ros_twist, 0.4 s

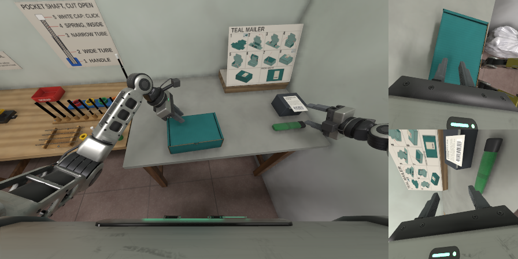R 479 -492 911, 84 25 -48, -41 -30 -86, 70. L 473 57 903, 9 -52 -85, -99 -16 0, 28. Base. Head 0 55. Camera 112 0 1325, 57 0 -82, 0 -100 0

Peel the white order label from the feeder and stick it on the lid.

right_twist: {linear: {x: 0.115, y: -0.136, z: -0.039}, angular: {x: 0.25, y: 0.35, z: -0.58}}
right_gripper: {position: 0.070}
left_twist: {linear: {x: 0.000, y: 0.000, z: 0.000}, angular: {x: 0.00, y: 0.00, z: 0.00}}
left_gripper: {position: 0.028}
cmd_vel: {linear: {x: 0.000, y: 0.000}, angular: {z: 0.000}}
head: {pan: 0.00, tilt: 0.00}
